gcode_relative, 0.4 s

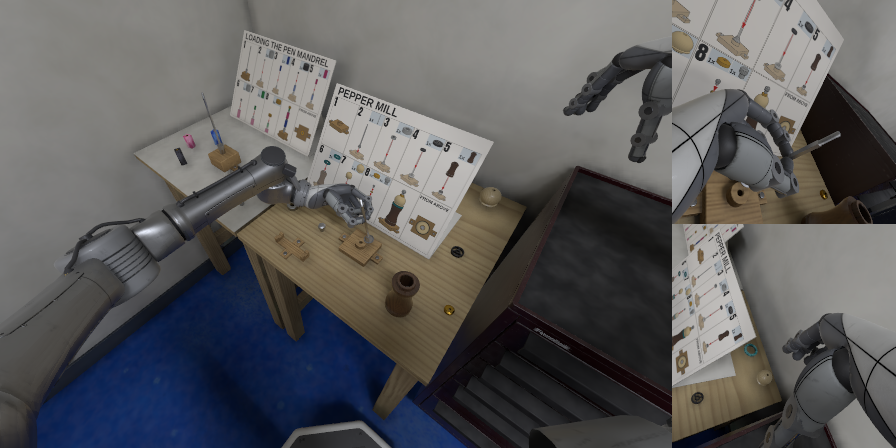R 477 -440 383, 0 0 -100, 100 0 0, 104, tips 9 -10 133, 25 112 135, 7 113 135, -11 113 131. L 565 -122 112, -79 -57 -24, -60 79 11, 0, tips 19 -44 122, 24 -59 124, 7 -49 68, -11 -47 60. Base. Camera 132 -11 625, 64 -7 -76, -11 -99 0

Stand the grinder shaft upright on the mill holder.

T2 G91 G1 X-0.5 Y0.3 Z16.0
